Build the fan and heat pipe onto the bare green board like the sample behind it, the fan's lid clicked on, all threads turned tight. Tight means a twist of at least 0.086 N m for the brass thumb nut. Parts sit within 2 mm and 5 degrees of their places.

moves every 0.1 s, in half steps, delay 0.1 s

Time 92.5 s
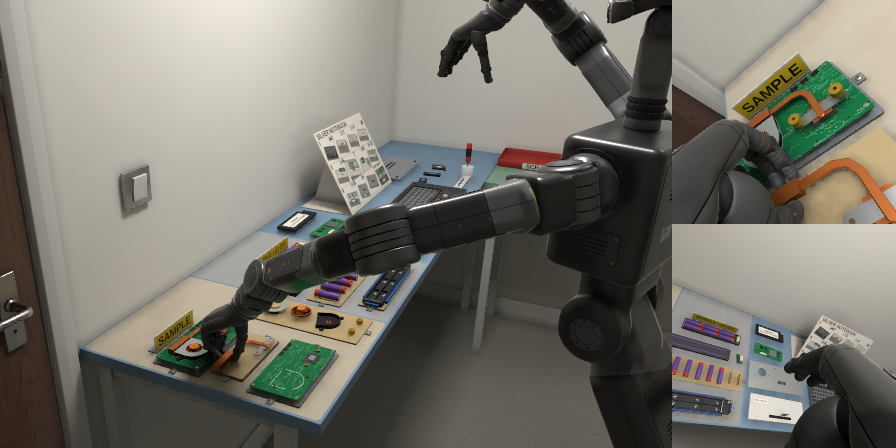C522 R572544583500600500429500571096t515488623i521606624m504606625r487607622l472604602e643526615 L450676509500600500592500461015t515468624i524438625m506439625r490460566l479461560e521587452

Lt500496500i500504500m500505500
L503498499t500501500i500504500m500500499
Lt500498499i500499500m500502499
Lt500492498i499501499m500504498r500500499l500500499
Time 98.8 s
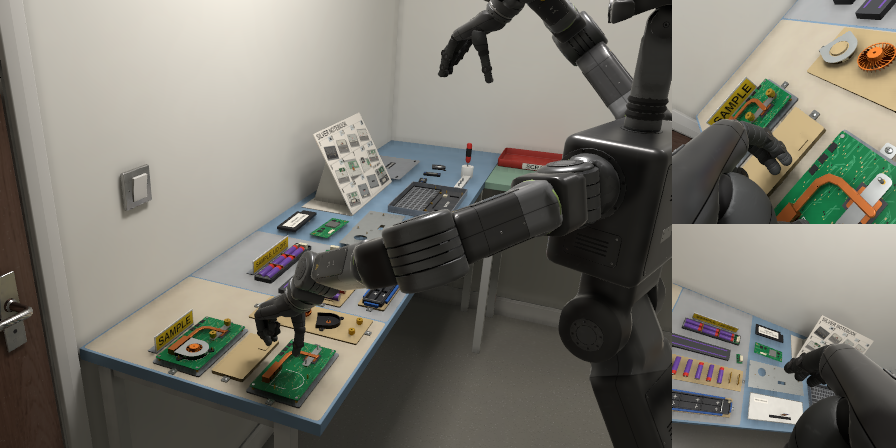C522 R572544583500600500429500571096t515488623i521606624m504606625r487607622l472604602e643526615 L480667508500600500572500431062t515491624i523414625m506415626r490459562l478460556e532581431

L539496574500544500500t500504500r500500502
L539498574500542500500r500500502
L539498574502542501500r500500502l501500501e474502538
L538498571502544501500l501500501e473500545
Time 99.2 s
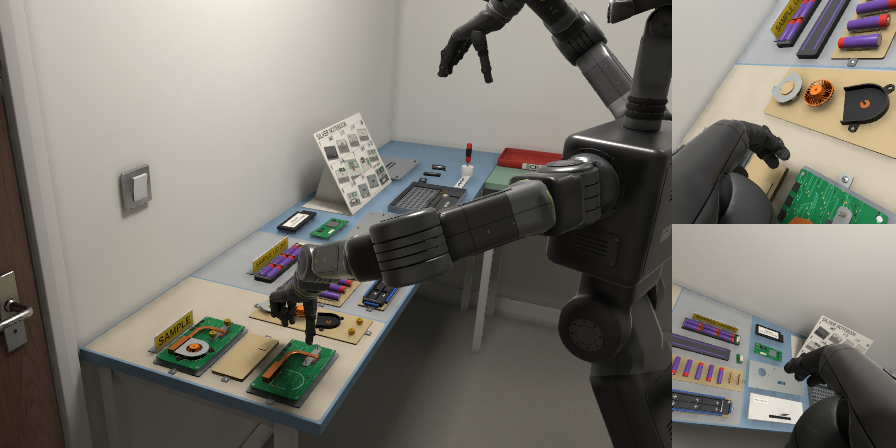C522 R572544583500600500429500571096t515488623i521606624m504606625r487607622l472604602e643526615 L487667522500600500550500413069t515495624i523412625m507412625r490459564l478460558e527582438

L538496571500544500500e472496546
L540496572500544500500r500501501l500501501e474506552
L540498572500542500500e475510555
L541498571500542500500e478508552
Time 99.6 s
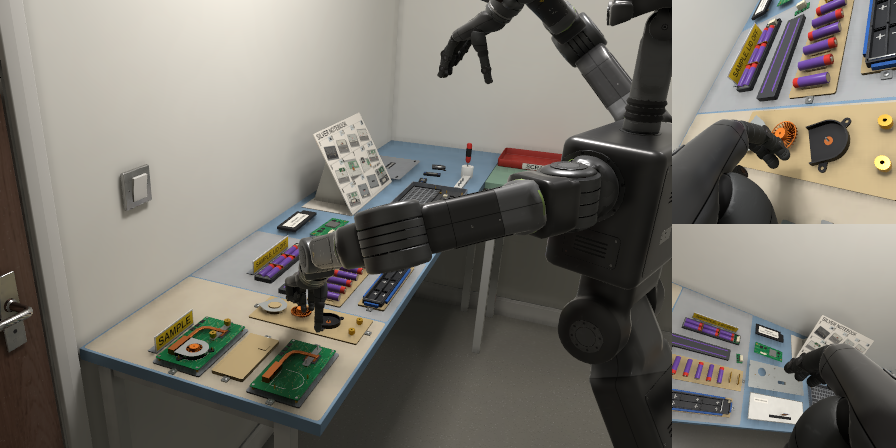C522 R572544583500600500429500571096t515488623i521606624m504606625r487607622l472604602e643526615 L494666535500600500524500403069t515495624i523412625m507412625r490460566l478461559e522583447

L538508569500542500500
L536514563500540500500
L529520548500530500500
L520520529502520501500
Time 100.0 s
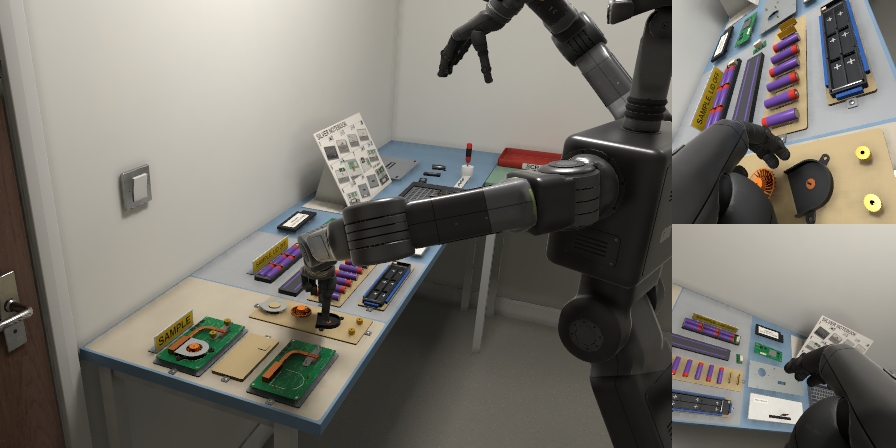C522 R572544583500600500429500571096t515488623i521606624m504606625r487607622l472604602e643526615 L500670548500600500497500400069t515495624i523412625m507412625r490460566l478461560e519586458

L509512512
hold
L502498501
hold
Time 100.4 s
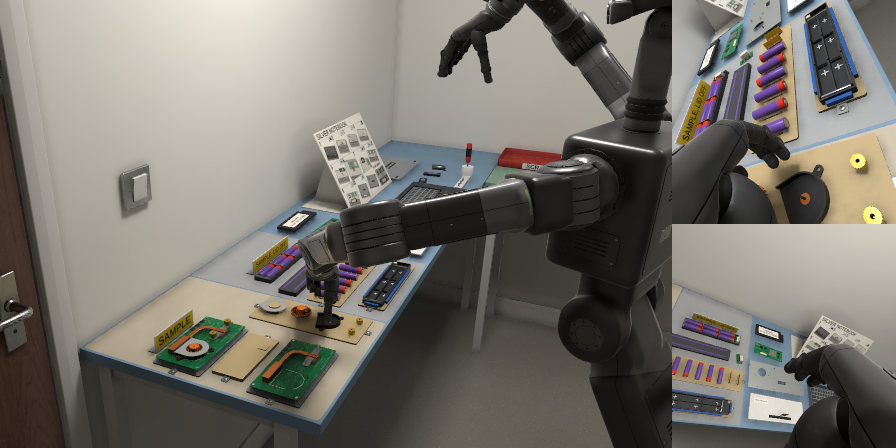C522 R572544583500600500429500571096t515488623i521606624m504606625r487607622l472604602e643526615 L501671549500600501495501400069t515495624i523412625m507412625r490460566l478461560e518587459

hold
L502504501
L503514499498500499500
L501522498
L501524498
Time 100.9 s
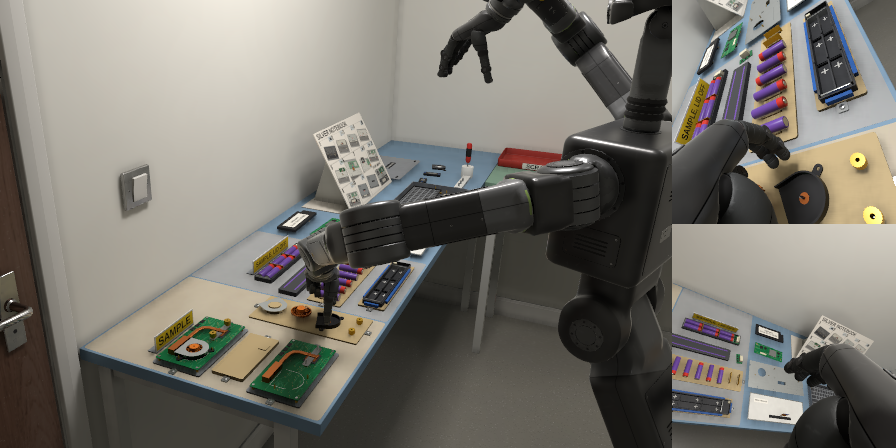C522 R572544583500600500429500571096t515488623i521606624m504606625r487607622l472604602e643526615 L501673549501600500495500400069t515495624i523412625m507412625r490460566l478461560e518589461

L500520500
L502516501
L502508501
hold
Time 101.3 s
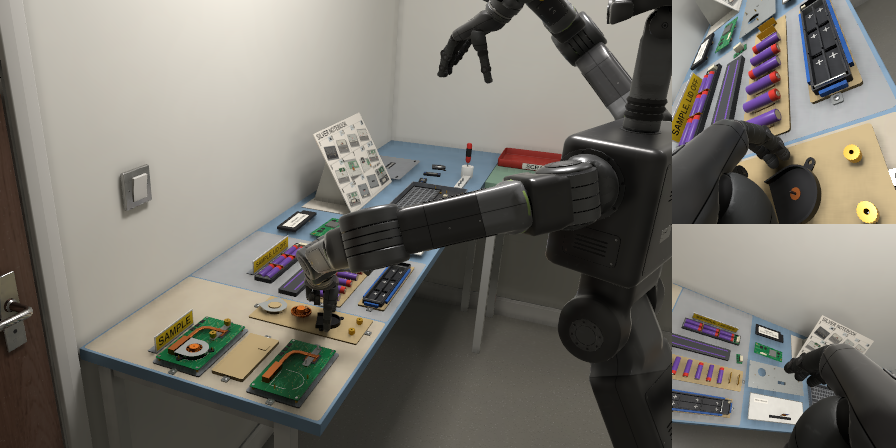C522 R572544583500600500429500571096t515488623i521606624m504606625r487607622l472604602e643526615 L500677549501600500495500400068t515495624i523412625m507412625r490460566l478461560e518591462

hold
Lm500499500
hold
Lt500494500i500506500m500506500
Lt500489500m500511500
Lt500489500i500506500
